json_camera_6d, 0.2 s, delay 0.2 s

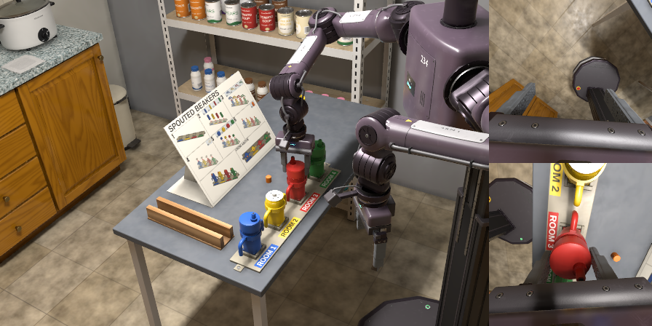R 159 18 1787, 8 81 57, -94 -13 31, 59. L 271 171 1253, 8 81 58, -12 -57 81, 110. Base. Camera 1183, -8 -81 -58
{"right": {"position": [0.159, 0.018, 1.787], "rotation": [-0.327, 0.566, -0.757, -0.942, -0.128, 0.312], "gripper": 0.059}, "left": {"position": [0.271, 0.171, 1.253], "rotation": [-0.989, 0.138, -0.055, -0.124, -0.567, 0.814], "gripper": 0.110}, "base": [0.000, 0.000, 0.000]}

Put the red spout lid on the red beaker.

{"right": {"position": [0.159, 0.020, 1.789], "rotation": [-0.945, 0.245, -0.217, -0.318, -0.528, 0.788], "gripper": 0.051}, "left": {"position": [0.271, 0.171, 1.254], "rotation": [-0.989, 0.138, -0.055, -0.124, -0.566, 0.815], "gripper": 0.110}, "base": [0.000, 0.000, 0.000]}
